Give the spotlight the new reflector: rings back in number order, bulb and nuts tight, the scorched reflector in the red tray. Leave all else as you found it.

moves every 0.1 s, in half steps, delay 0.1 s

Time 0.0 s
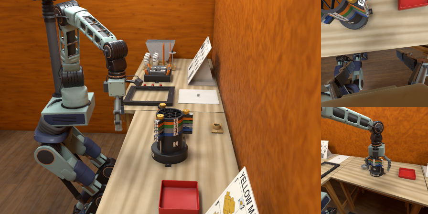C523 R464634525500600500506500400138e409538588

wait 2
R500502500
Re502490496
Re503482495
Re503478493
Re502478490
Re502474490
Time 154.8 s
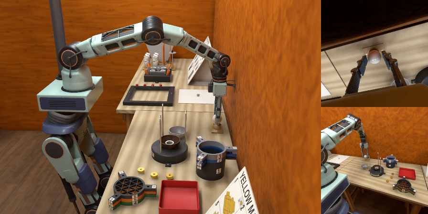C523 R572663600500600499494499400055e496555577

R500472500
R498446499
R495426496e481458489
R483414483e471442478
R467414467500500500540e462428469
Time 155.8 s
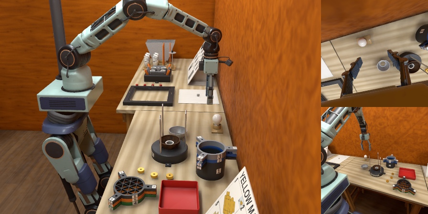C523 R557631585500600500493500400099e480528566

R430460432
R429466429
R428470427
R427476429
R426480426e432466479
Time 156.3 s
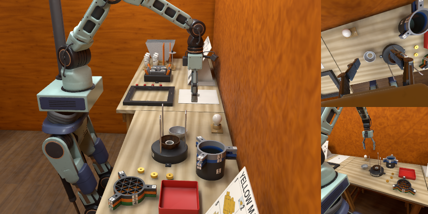C523 R538621566500600500493500400106e461513558

R426484428e433470482
R426490428
R431502430
R437512437
R453528454
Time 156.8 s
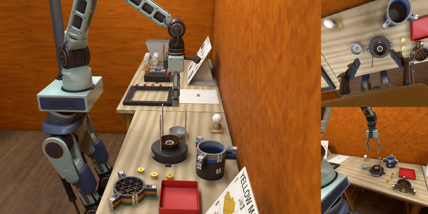C523 R518619547500600500493500400106e444505555

R474544475
R492562489
R499578497
R502582501
R500586500e540534472
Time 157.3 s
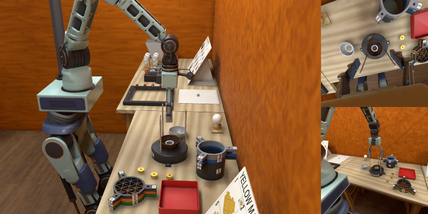C523 R513635542499600500493500400106e445507550

R500584500e539536474
R500582500e541538477
R500568500
R499554502
R500536500
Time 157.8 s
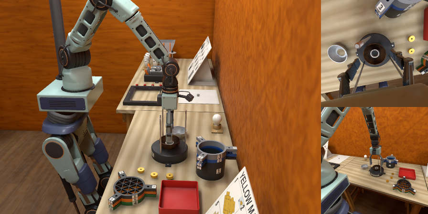C523 R513656542499600500493500400106e456517543

R500524500
R500512500
R500504500
R500500500
R500500500500500500476
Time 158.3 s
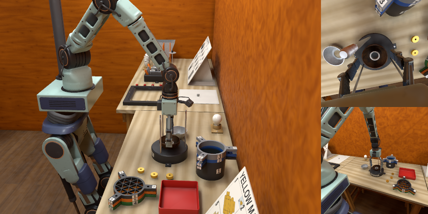C523 R513660542499600500493500400106e460520543

hold
hold
hold
hold
hold
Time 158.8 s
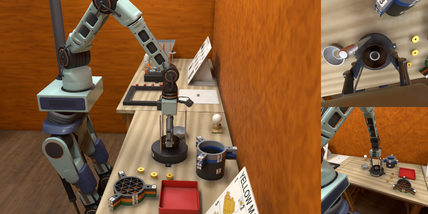C523 R513660542499600500493500400087e460520543

R500500500500500500493
R500500500500500500504
hold
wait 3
R500488500
R500472500
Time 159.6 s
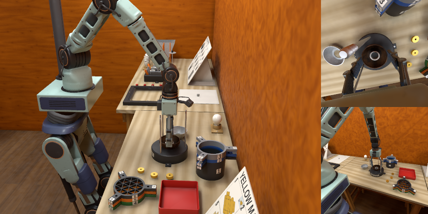C523 R513660542499600500493500400087e460520543

R500446500
R500428500
R500416500500500500500
R500414500
R500414500e454466518
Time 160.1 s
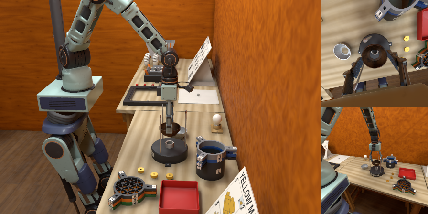C523 R513643542500600500493500400087e451512547

R500414500
R501414498
R499416497
R500424496
R500442487
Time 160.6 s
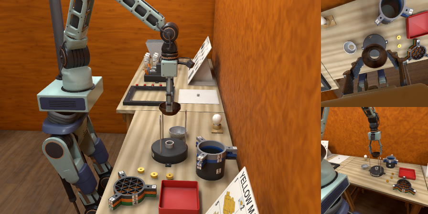C523 R513619542500600500493500400087e440503554

R505460460
R505480432
R506498406
R507512395e510530445
R507522395e513536440
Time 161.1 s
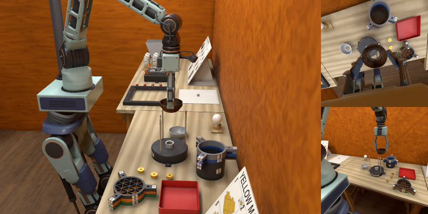C523 R514613526499600501493501400087e438504551

R509526396e515538443
R509532400e516542446
R507536400
R506542401
R508546402
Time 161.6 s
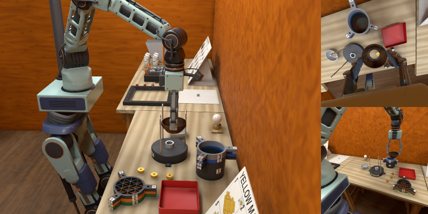C523 R516621498499600501493501400087e443516535

R507552409
R507558410
R508564417
R507572424
R506576439
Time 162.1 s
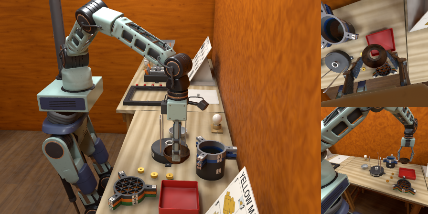C523 R517637474499600501493501400087e449534521

R505574456
R504556478
R502536492e499522488
R501516498
hold
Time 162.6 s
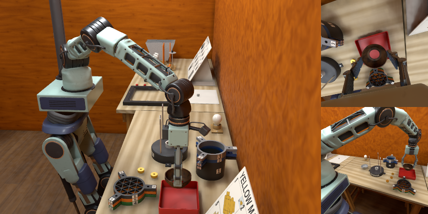C523 R518652466499600500494500400087e453548515

hold
hold
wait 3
R502512501
R503526499
R505542498500498500500
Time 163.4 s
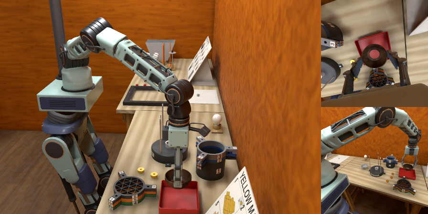C523 R518653466499600500493500400087e453549514

R505552498
R504554500
R502550501
R500536500
R500524500
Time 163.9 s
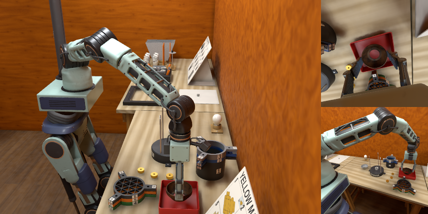C523 R519666466499600500494500400087e456557513

R500516500
R500512500
R500506500
hold
hold
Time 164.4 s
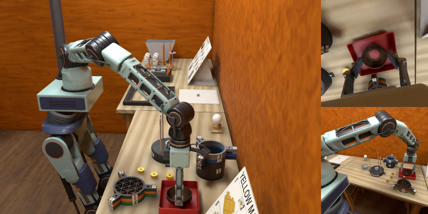C523 R519670466499600500494500400087e457559512

R500502500500500500511
R500500500
hold
hold
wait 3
R500486500
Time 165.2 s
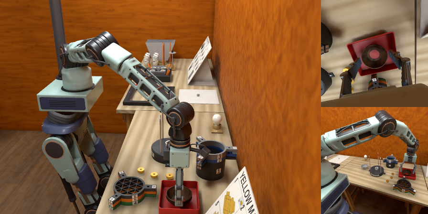C523 R519670466499600500494500400098e457559512

R500470500
R500442500
R499420502500500500508
R500404500
R499408502
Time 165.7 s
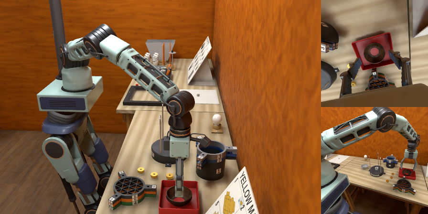C523 R519658466500600500494500400098e455552514

R500426500
R499446506e490478507
R502458525
R501462549
R504458572
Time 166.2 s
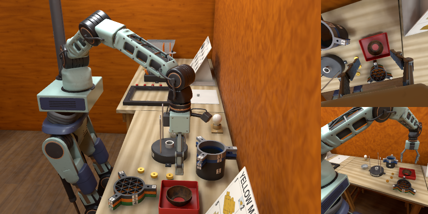C523 R519640468500600500494500400106e452541517

R504454590
R504450601
R503452603
R503458603e485446546
R505462604e486452544
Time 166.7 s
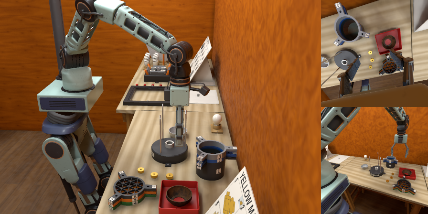C523 R520627491500600499494499400106e448523529

R504462605
R505464608
R504470605
R505472608
R505476608
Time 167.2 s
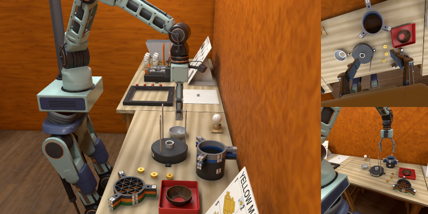C523 R521618520500600499494499400106e445511544

R503480607
R504486610e498482537
R504492610
R503504607
R504514610
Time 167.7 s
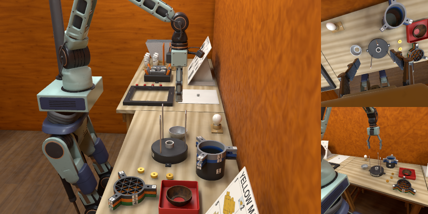C523 R523613549500600499494499400106e444504556

R506528605
R504544597
R503566583
R504582563
R501598545e558536494
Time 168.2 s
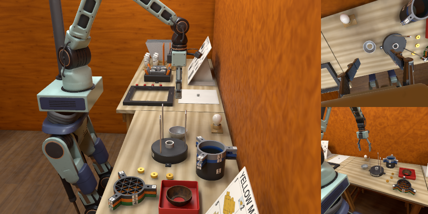C523 R524623576500600499494499400106e451505563

R501606527e561544489
R499608511
R501608503
R500600500
R500588500
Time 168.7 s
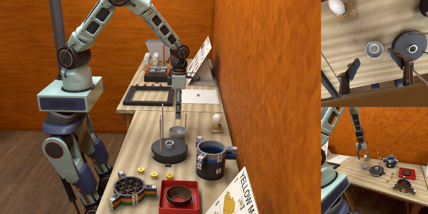C523 R524651583499600499494499400106e468517562

R500564500
R501538498
R500516500
hold
R500500500
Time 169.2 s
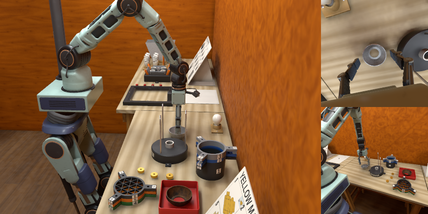C523 R524666583500600500494500400106e477525563

hold
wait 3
R498506499
R497512501
R497518501
R499518502
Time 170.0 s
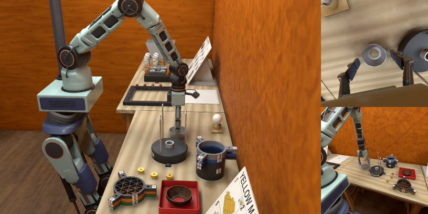C523 R524668583500600500494499400106e477526563

R500512500
hold
hold
R500500500500500500476
hold
hold
